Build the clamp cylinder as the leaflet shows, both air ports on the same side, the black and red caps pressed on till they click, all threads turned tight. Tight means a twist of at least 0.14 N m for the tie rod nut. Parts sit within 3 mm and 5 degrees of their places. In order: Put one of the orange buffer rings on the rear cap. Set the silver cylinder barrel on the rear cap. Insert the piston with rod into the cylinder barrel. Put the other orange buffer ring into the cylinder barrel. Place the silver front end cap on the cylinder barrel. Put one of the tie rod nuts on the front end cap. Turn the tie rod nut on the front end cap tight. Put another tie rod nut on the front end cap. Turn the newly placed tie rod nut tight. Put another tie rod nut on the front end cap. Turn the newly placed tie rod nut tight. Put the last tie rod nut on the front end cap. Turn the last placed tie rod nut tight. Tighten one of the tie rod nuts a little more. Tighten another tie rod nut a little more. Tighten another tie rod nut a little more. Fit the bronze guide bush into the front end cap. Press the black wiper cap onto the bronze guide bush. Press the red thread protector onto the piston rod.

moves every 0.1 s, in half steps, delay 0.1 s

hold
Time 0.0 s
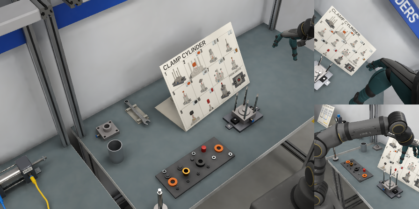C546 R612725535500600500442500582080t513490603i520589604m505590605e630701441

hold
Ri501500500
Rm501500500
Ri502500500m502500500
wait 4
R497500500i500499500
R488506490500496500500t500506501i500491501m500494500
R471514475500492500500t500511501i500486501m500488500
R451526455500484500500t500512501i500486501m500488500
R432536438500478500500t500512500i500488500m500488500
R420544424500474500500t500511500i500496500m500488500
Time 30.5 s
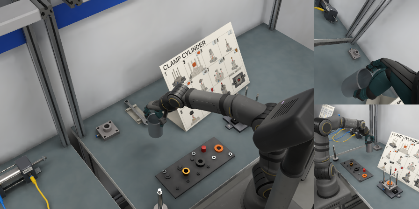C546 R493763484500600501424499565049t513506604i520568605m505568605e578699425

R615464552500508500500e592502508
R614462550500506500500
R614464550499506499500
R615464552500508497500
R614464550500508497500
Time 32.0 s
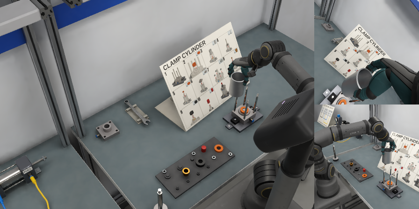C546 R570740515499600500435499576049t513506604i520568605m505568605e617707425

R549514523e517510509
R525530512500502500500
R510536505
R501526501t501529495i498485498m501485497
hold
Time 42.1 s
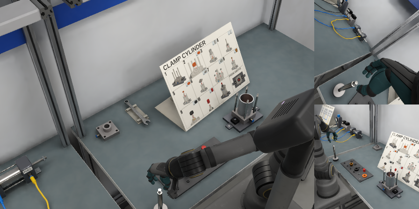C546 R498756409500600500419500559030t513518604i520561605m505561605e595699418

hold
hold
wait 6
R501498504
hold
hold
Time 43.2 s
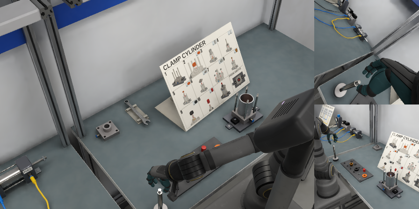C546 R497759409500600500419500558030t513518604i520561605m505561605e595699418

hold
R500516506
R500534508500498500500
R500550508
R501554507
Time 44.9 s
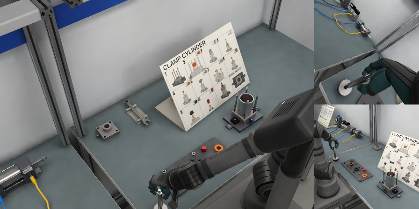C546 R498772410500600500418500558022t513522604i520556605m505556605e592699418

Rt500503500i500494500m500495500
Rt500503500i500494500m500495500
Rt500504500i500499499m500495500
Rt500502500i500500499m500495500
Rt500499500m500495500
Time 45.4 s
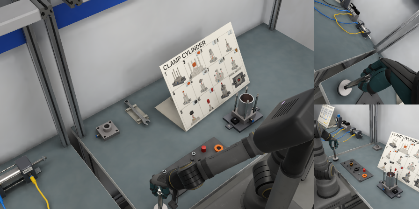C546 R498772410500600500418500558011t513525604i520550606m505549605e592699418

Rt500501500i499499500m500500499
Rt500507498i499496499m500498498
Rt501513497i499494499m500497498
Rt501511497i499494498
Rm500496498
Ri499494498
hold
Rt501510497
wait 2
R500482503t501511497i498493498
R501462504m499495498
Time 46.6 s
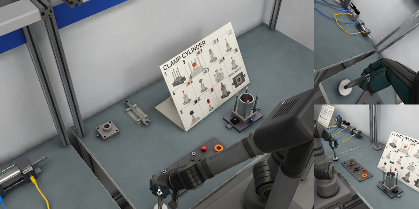C546 R498772410500600500418500558008t513527604i520550605m505547605e592699418

R509444516500502500500t501512496
R523438534500506500500t501513496i499491497m500494498
R541444560500512500500t502514495m500495498
R559452582500516500500t501515495i498490496m500495498e572516510
R571460595500520500500e579522512
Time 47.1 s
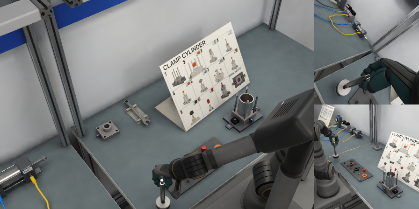C546 R501762415500600500420500560007t513528604i521550606m505546605e599700418

R574462601500520500500
R574464601501520499500
R574462601501520499500
R575462602500522497500
R574462604499522499500
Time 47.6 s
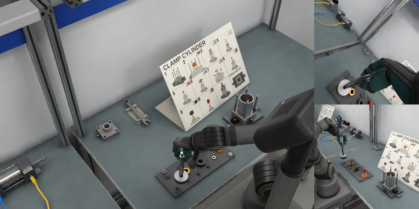C546 R517754436500600500430500571007t513528604i520550605m505545605e616706419

R574464604500522500500e543526493
R574464601501520499500e537524496
R575464602501520499500e532524506
R574462604501520499500e525520510
R574462604501522499500e521518516
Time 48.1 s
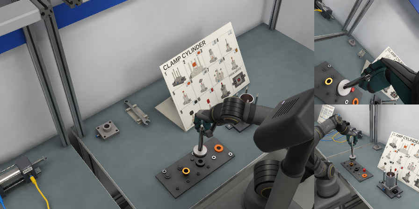C546 R534746458500600500442500582007t513528604i520550605m505545605e626712418

R572462602501522499500e514510512
R572464602501522499500e507506505
R572462602501522499500e499498501
R574462604501522499500
R574462604501520499500
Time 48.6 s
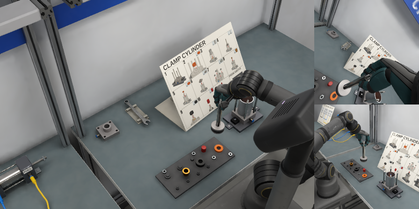C546 R551738480499600499456500590007t513528604i520550605m505545605e629715420

R574462604501520499500
R574462604501520499500e481484518
R574462604501522499500e476484524
R572464602501522499500e473482530
R568466595501520499500e470482530
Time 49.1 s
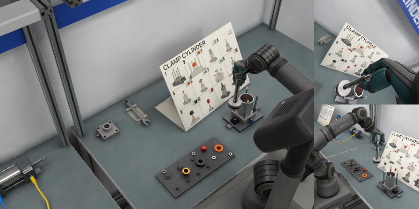C546 R568730502500600499470501595007t513528604i520550605m505545605e626712423

R560472586503518500500e472484531
R548490567503514500500
R532510547503510500500i498489496m500496499
R516528526501506499500
R505532512
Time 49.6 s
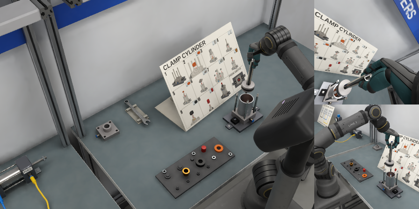C546 R581726519499600499482501598007t513528604i520550605m505545605e621709429

R500524503
hold
hold
R499498501
hold
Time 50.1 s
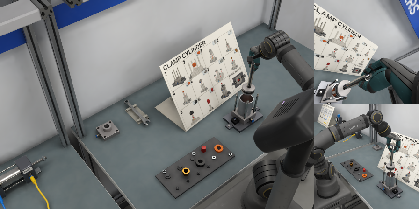C546 R582731520500600500484500599007t513528604i520550605m505545605e622709428

hold
hold
hold
hold
hold
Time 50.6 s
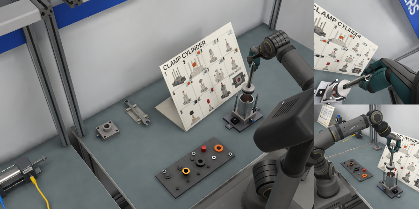C546 R582731520500600500484500599007t513528604i520550605m505545605e622709428

R497498500
hold
hold
hold
R500508506500500497500
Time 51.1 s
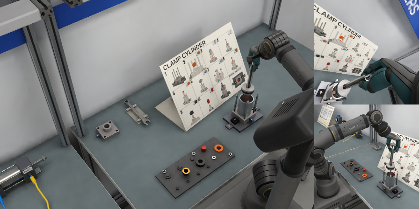C546 R581731520500600500484500599007t513528604i520550605m505545605e622709428

R500518508499500496500
R498532513495500494500
R497538514487500495500
R497534514486500497500
R497526511489500497500e495502521
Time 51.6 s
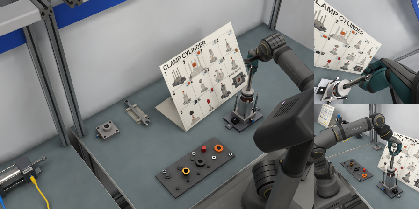C546 R581737522503600495484505599007t513528604i520550605m505545605e620709430

R500514506
hold
hold
R499498501
hold
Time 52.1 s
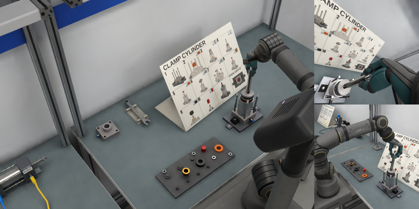C546 R581740523504600492484509598007t513528604i520550605m505545605e620709433

hold
hold
hold
R499502501497500500500
R499508501
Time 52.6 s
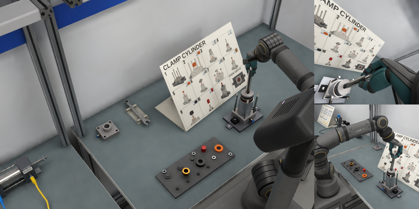C546 R581740523504600492484509598007t513528604i520550605m505545605e620709433

R498512504497500500500
R498512504497500500500
R500510506
R498506504500500500500
R498504504
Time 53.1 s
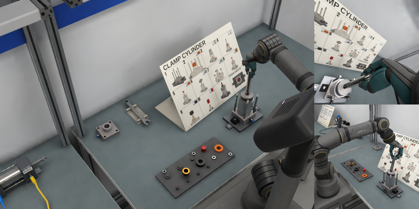C546 R581743524504599490484511598007t513528604i520550605m505545605e619709434

R499502501503500500500
R500502500504500502500
R500504494506500500500
R500504492507500502500
R502506490507500502500
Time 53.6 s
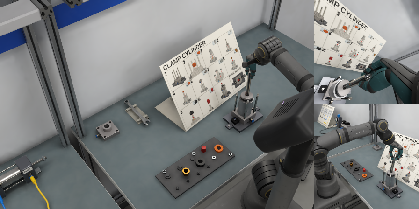C546 R581744523504600493484508598007t513528604i520550605m505545605e620709433

R502508490507500502500
R502508490507500502500
R502508490507500502500
R500508492507500502500
R500510494506500500500
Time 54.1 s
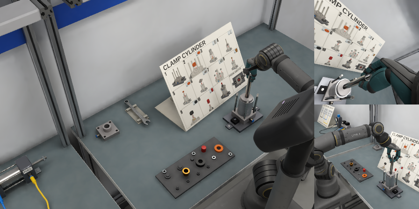C546 R582746521503600499484502599007t513528604i520550605m505545605e623710428

R499510496
R499512499501500501500
R499512499
R500512500501500501500
R500512500
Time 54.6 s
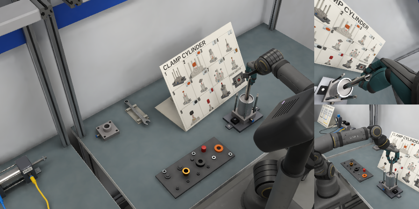C546 R582749520502600501484499599007t513528604i520550605m505545605e624711426

R500512500
R500510500
R500512500
R499512501
R499512501
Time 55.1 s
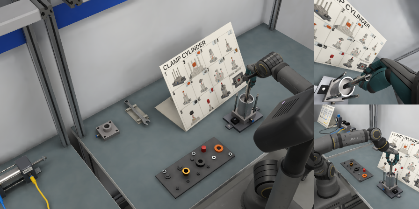C546 R582752520502600502484499599007t513528604i520550605m505545605e624711425

R499510501t502514496
R500512500
R500512500
R499512501
R499510501
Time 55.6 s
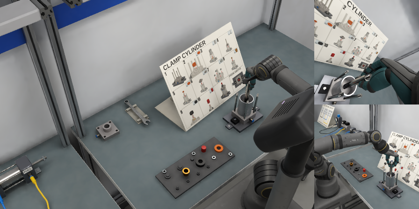C546 R582755520502600501484499599007t513528605i520550605m505545605e624711425

R499512501
R500510500
R500510500
R499508501e504504502
R499508501e504504502
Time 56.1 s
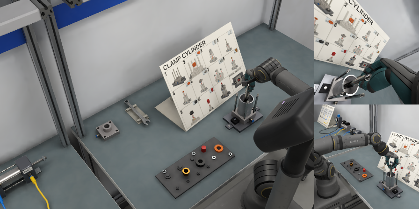C546 R582758520502600502484499599007t513528605i520550605m505545605e624711424

Re504502502
R499498501
hold
hold
hold
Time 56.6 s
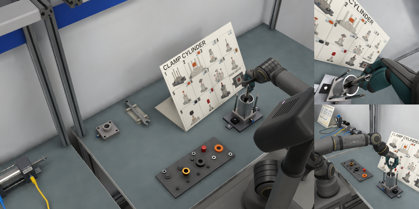C546 R582758520502600501484499599007t513528605i520550605m505545605e625711425

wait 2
R501500501t501511497i499491497m500498499
Rt500504499i500497499m500499500
Rt500499500i500501500m500501500
R499500501t500499500i499502500m500502500
Rt500498500i499502500m500502500
Rt500498500i499502500m500503500
Rt500495500i500505500m500508500
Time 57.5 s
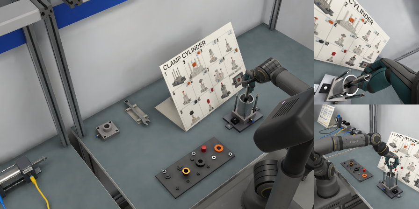C546 R582758520502600502484499599011t513525605i520552606m505547605e625711425

Rt500492500i500508500m500512500
Rt500494500i500506500
Rt500497500
hold
hold
hold
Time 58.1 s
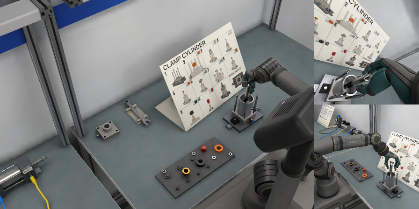C546 R582758520502600502484499599028t513518605i520560606m505559605e625711425

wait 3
R499482501t500497500i500504500m500504500
R500460500t500493500i500508500m500508500
R495438494501502499500m500508500
R489430485501508499500
R477444466500518500500
R465464448499526501500e479486468
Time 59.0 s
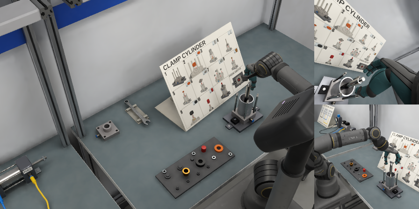C546 R581749519502600502485498599042t512512605i520567606m505567605e623710424

R455486430499536501500e478488461
R447496419499542501500e478488461
R446500414499544499500e476488465
R446500414499544499500e476488474
R452504424499540501500
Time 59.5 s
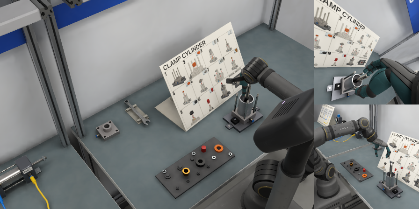C546 R571745504502600502512498599043t512512605i520567606m505568605e618707416

R459510435499536501500
R466528445499534501500
R468548451499538501500
R471570456499542501500
R472582461499544501500
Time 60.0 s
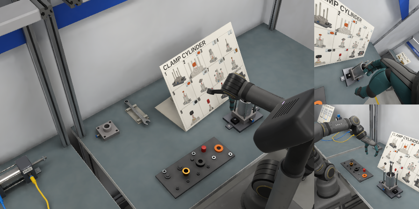C546 R562749489501600501541498591043t512512605i520567606m505568605e613705413

R475592464499546501500
R477596464499546501500
R479598465499546501500
R480598467499544501500
R481600474499536501500
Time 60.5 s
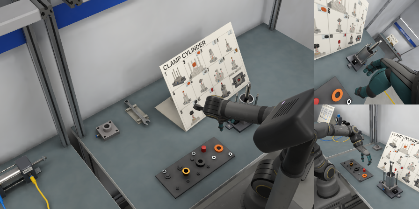C546 R556769480501600500570499571043t512512605i520567606m505568605e601701416

R487600480500528500500
R493582490
R499560496
R500532500500500503500
hold
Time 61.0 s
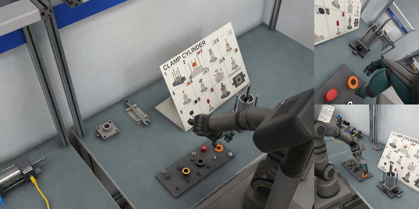C546 R554789475501600500582499557043t512512605i520567606m505568605e587699422

R500502503
hold
hold
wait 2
R495514507500498500500
R493526510499496501500
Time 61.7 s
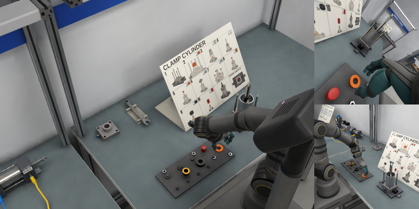C546 R553791475500600500582500557043t512512605i520567606m505568605e586699422

R493536510499494501500
R495534507
R498524504500498500500
hold
hold
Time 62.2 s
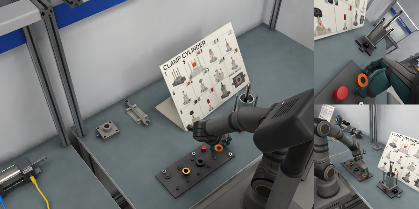C546 R552798477500600500581500559043t512512605i520567606m505568605e581699425

hold
Rt500507500i500495500m500495500
hold
Ri500495500m500495500
Rt500506500i500494500m500495500
Rt500506500i500493500m500495500
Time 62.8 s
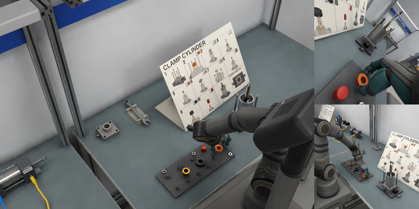C546 R552798477500600500581500559033t513517605i520562606m505563605e581699425

Rt500506500i500494500m500495500
Rt500503499i500499499m500495500
Rt500505498i500497499m500499499
Rt501510498i499495499m500498499
Rt501514497i499493499m500496498
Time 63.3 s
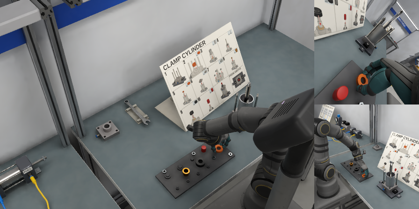C546 R552798477500600500581500559027t512518605i520558605m505559605e581699425

Rt501515497i499492498m500495498
Rt501514497m500494498
Rt501513497
hold
hold
R500482500
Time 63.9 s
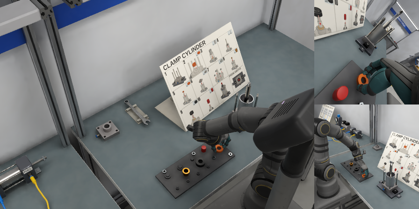C546 R552798477500600500581500559025t512520605i520557605m505559605e581699425

R501462501
R508434512
R516416526
R529406547500498500500
R540406561
